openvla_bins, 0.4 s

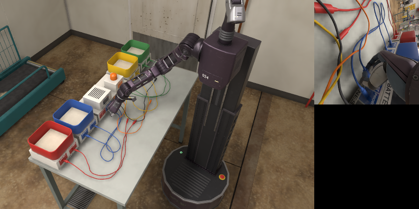R -277 48 1701, -38 32 87, -41 78 -47, 3, tips 16 28 91, 15 49 92, 5 38 53, -9 36 47, -19 36 43. Base. Camera 1262, 4 -71 -70

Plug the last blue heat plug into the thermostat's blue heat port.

124 123 127 124 137 124 0 128 128 128 128 128 128 128 128 128 128 128 128 128 128 128 128 128 128
